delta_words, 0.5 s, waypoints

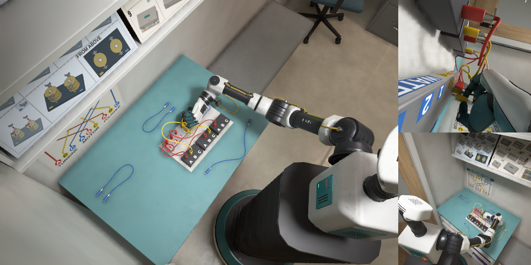R -23 1200 593, -89 44 -14, 11 -10 -99, 1, tips 18 34 106, 18 55 109, 6 45 63, -10 42 56, -22 42 51. Base. Camera 1272, 5 91 41, 100 -5 0

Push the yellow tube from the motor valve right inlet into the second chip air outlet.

R right 2 down 5 away 1 tipaway 0 close 1t501511494i503486491m500500500r500500500l500500500 B500500500
